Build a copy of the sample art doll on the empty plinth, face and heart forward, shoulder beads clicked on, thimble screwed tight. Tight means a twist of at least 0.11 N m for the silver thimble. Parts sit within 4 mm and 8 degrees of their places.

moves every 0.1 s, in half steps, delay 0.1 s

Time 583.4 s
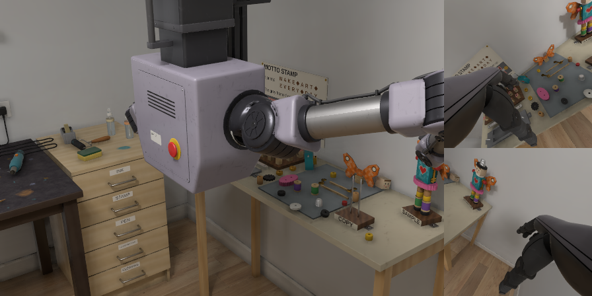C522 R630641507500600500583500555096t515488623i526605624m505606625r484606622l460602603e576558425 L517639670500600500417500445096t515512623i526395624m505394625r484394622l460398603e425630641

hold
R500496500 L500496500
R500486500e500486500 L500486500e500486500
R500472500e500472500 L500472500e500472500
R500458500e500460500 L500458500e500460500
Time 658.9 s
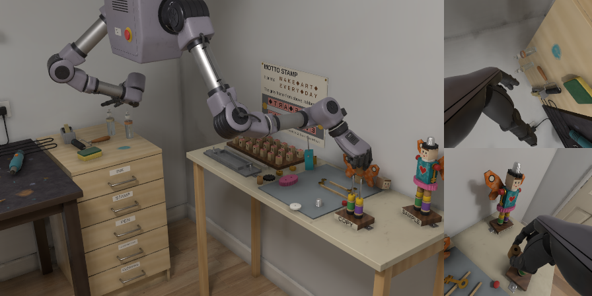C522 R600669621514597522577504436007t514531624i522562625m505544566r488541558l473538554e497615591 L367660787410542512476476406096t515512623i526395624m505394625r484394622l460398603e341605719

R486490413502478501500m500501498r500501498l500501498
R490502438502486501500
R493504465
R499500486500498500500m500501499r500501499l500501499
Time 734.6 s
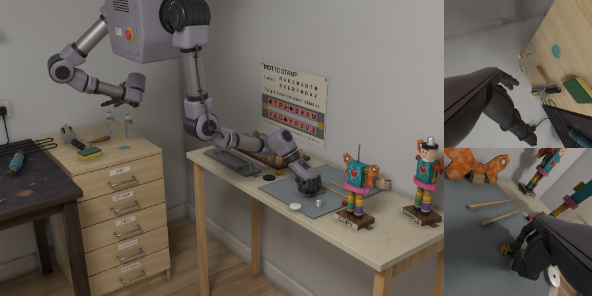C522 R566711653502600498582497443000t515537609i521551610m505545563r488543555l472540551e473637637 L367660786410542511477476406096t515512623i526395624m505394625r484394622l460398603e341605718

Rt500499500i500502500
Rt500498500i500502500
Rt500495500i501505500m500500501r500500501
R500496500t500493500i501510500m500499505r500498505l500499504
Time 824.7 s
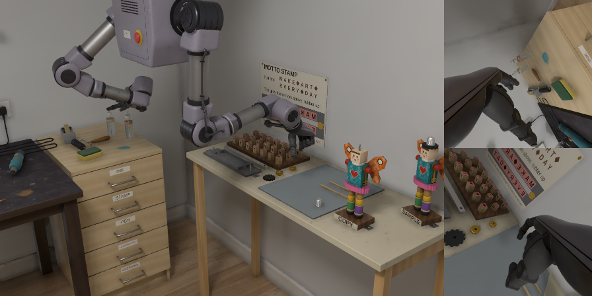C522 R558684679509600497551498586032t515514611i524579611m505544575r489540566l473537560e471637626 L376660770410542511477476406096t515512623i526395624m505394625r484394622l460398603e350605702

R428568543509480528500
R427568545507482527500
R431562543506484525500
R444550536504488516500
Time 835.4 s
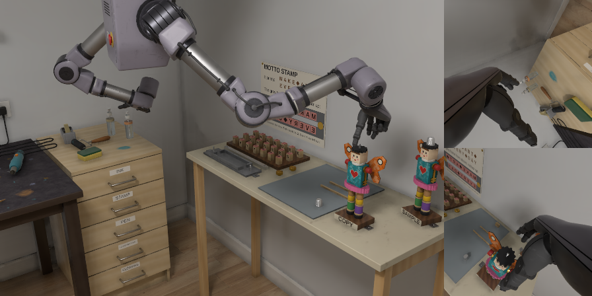C522 R597640607485598510567503574096t515489623i526603625m505600625r489540566l473538560e511608582 L391660774416542534453476415096t515512623i526395624m505394625r484394622l460398603e348605715

hold
hold
hold
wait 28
R492476509500502500500t500505501i500501500m500499500
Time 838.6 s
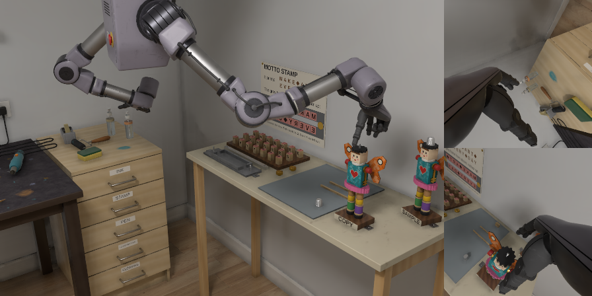C522 R597640607485598510567503574096t515488623i526602625m505606625r489540566l473538560e511608582 L391660774416542534453476415096t515512623i526395624m505394625r484394622l460398603e348605715

R480450523499504497500t500509501i500497500m500495500
R461438539499506497500t500511501i499494500m500492500
R443440557499506497500t500511500i499491500m500490500
R431464571498508499500t500511500i499491500m500490500
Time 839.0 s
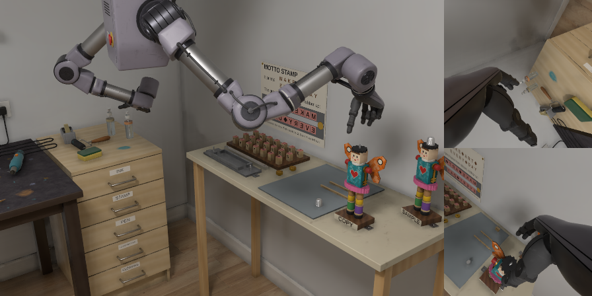C522 R592630612487599510570502572085t515498624i525597626m505600625r489540566l473538560e508610581 L391660774416542534453476415096t515512623i526395624m505394625r484394622l460398603e348605714

R423488580498510499500t500511500i499490500m500489500
R420520581498510499500t500511500i499490500m500489500
R430542572498510496500t500511500i499490500m500489500
R449574551497510498500t500511500i499490500m500489500
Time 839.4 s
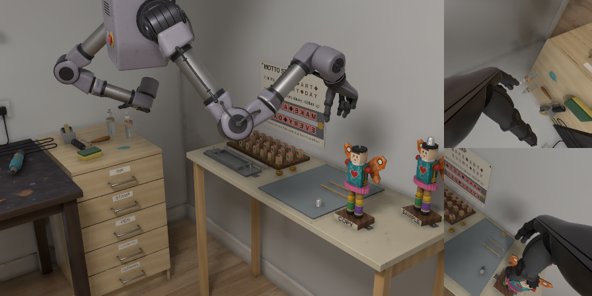C522 R576630628490599509575502566058t515512624i524584626m505586625r489540566l473538560e499620588 L391660774416542534453476415096t515512623i526395624m505394625r484394622l460398603e348605714

R471596529497510498500i499489500m500489500
R488610512497510498500t500502500i500495500m500495500
R495612504498510496500t500502500i500496500m500495500
R500614500498510496500i500497499m500498499
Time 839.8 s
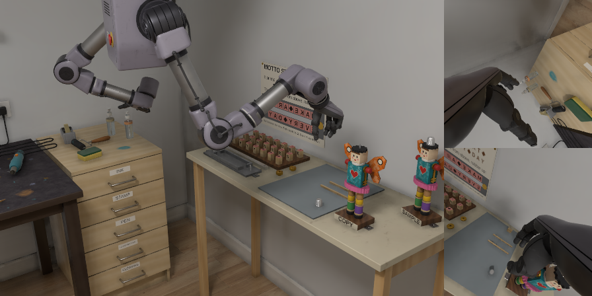C522 R571650634492599507580502560039t515520624i523574626m505575625r489540566l473538560e484630599 L391660774416542534453476415096t515512623i526395624m505394625r484394622l460398603e348605714

R500614500498510496500t501511498i499492498m500494498r500500498l500500498
R500616500496510495500t500501500i500499500m500499500r500500501l500499500
R500614500496510495500r500500501
R500616500498508496500i500504501l500500501
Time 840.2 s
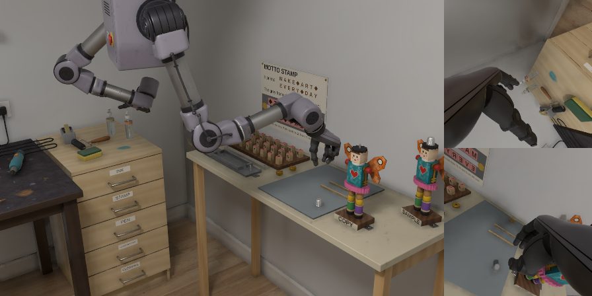C522 R571677634495600505584501554032t515524624i523570625m505572625r489540566l473537559e475634604 L391660774416542534453476415096t515512623i526395624m505394625r484394622l460398603e348605714

R500610500498508496500
R500586500498506496500t500499500
R500564500
R501534498
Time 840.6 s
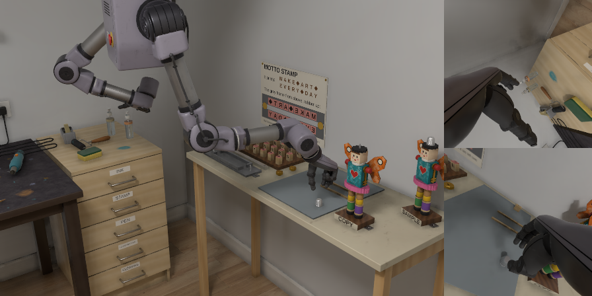C522 R571694634497600504586501551035t515522624i523572626m505572625r489540566l473538560e473634607 L391660774416542534453476415096t515512623i526395624m505394625r484394622l460398603e348605714

R501512498
hold
hold
R500516500495502497500
R499532502491502495500
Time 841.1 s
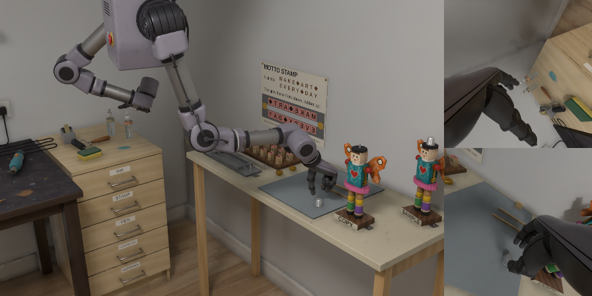C522 R571697634497600504586500551035t515522624i523572626m505572625r489540566l473538560e474634607 L391660774416542534453476415096t515512623i526395624m505394625r484394622l460398603e348605714

R498540503493500496500
R500536500
R501528498498500499500
R500520500
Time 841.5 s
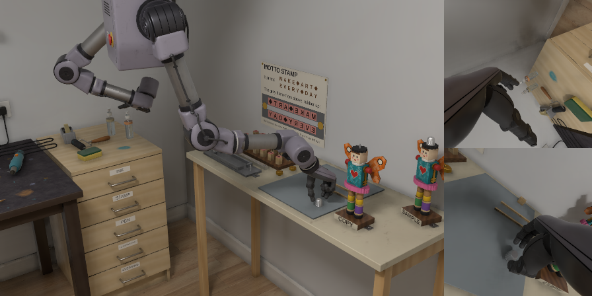C522 R571704634500600500586500550035t515522624i523572626m505572625r489540566l473538560e474634610 L391660774416542534453476415096t515512623i526395624m505394625r484394622l460398603e348605715

R502510501
R500504500
hold
hold
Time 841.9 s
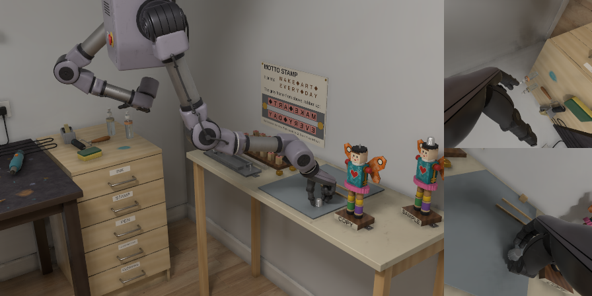C522 R571707634500600500587500550035t515522624i523572626m505572625r489540566l473538560e475634611 L391660774416542534453476415096t515512623i526395624m505394625r484394622l460398603e348605714

Rt500503500i500496500m500497500
Rt500505500i499494500m500496500
R498500499m500496500
Rt500504500i499494500m500496500
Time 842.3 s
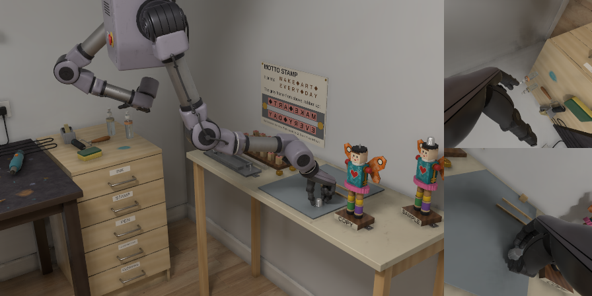C522 R571707634500600500587500550028t515525624i522568626m505569625r489540566l473538560e474634611 L391660774416542534453476415096t515512623i526395624m505394625r484394622l460398603e348605715

Rt500504500i499494500m500496500
Rt500504500i499494500m500496500
Rt500504500i499494499m500496500
Rt500499500i500499499m500496500
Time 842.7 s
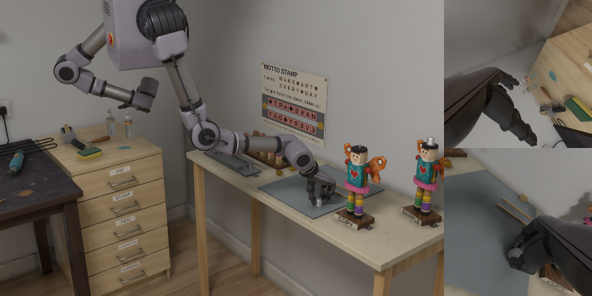C522 R570707634500600500587500550020t515529624i522562626m505565625r489540566l473538560e474634611 L391660774416542534453476415096t515512623i526395624m505394625r484394622l460398603e348605715

Rm500496500
Rt500502500i500498500m500501500
Rt501508498i500496499m500499499r500500499l500500499
R500496500t501511498i500495499m500498499r500500497l500500497
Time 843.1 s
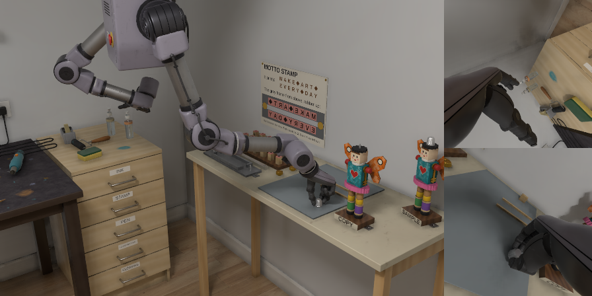C522 R571707634500600500587500550019t515528625i522561625m505562625r489540566l473538560e474634611 L391660774416542534453476415096t515512623i526395624m505394625r484394622l460398603e348605715

R500474500m500497499
R500448500500498500500m500496499r500500497l500500497
R502420497500494500500t500507498i500495498r500500497l500500498
R502404492500486500500t500508497i500494498m500495498l500500498
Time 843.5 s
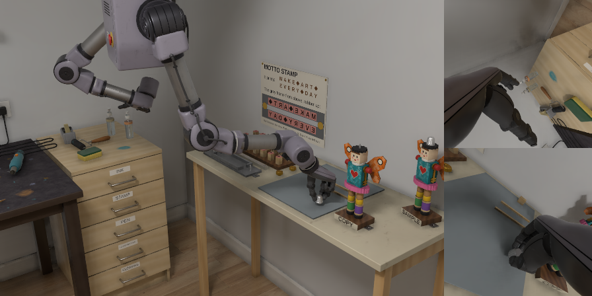C522 R570699634500600499586500551016t515531624i522561625m505562625r489540562l473538556e472635609 L391660774416542534453476415096t515512623i526395624m505394625r484394622l460398603e348605715

R503396483500476500500t501510497r500500497l500500498
R504396477499468502500t501512497i500494499l500501498
R506406471501464503500r500501497l500501498
R507410469502462501500m500495498l500501498
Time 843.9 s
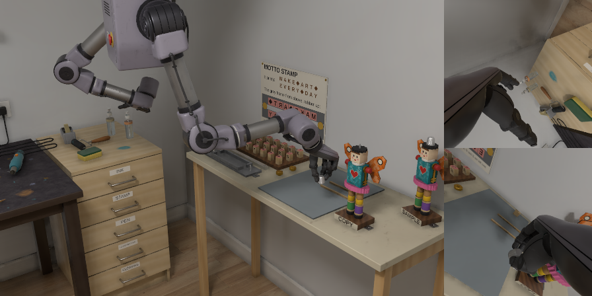C522 R571679630500600499576501565015t515531624i522560626m505562625r489540559l473538553e476633599 L391660774416542534453476415096t515512623i526395624m505394625r484394622l460398603e348605715

R506418466502462501500t502511497i499494498r500501498l500501498
R505422468501462503500
R505422468501462503500
R507422469502462501500r500501499l500501499
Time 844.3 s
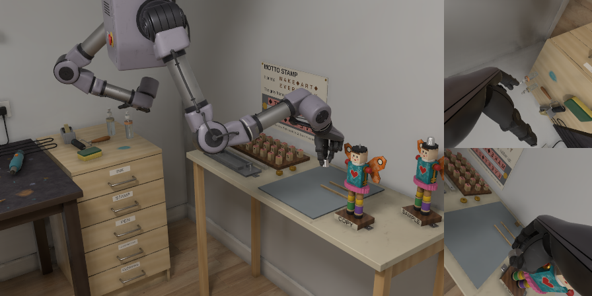C522 R572661623500600499555501583015t515531624i522560626m505562625r488541557l472539551e484628586 L391660774416542534453476415096t515512623i526395624m505394625r484394622l460398603e348605715

R509422466502462501500
R514420464502462501500
R530428464501462503500
R550436462501462503500
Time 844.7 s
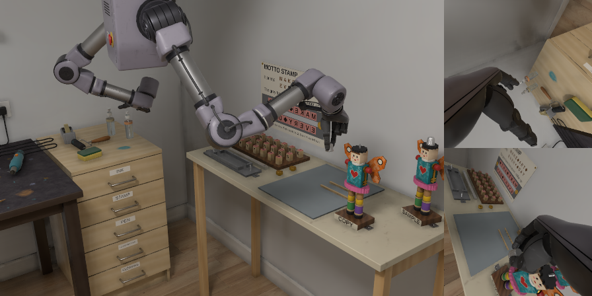C522 R573648617500600499534501594015t515531624i522560626m505562625r488542556l472540551e492621577 L391660774416542534453476415096t515512623i526395624m505394625r484394622l460398603e348605715

R573460466502464501500
R587482470500466500500
R577498480500476500500
R557502490500486500500
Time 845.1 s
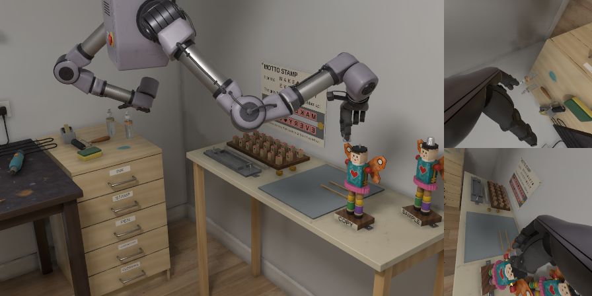C522 R587639610500600500509500600015t515531624i522560626m505562625r488542556l472540550e510609582 L391660774416542534453476415096t515512623i526395624m505394625r484394622l460398603e348605714

R529504494498494499500
hold
Rt501509498m500496498r500501500
Rt501507498i500495498
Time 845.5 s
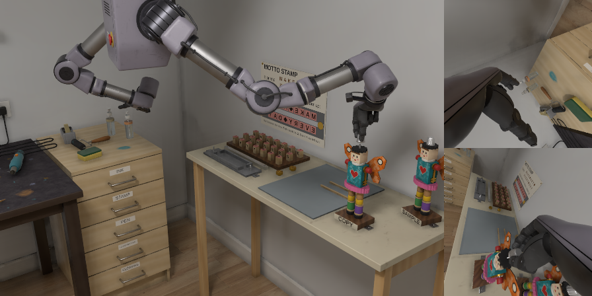C522 R594639609500600500502500600015t515531624i522560626m505562625r488542556l472540550e519602588 L391660774416542534453476415096t515512623i526395624m505394625r484394622l460398603e348605714

Rm500497499
R500504500501500503500l500500501
R500510500503500506500i500496499
R502514501
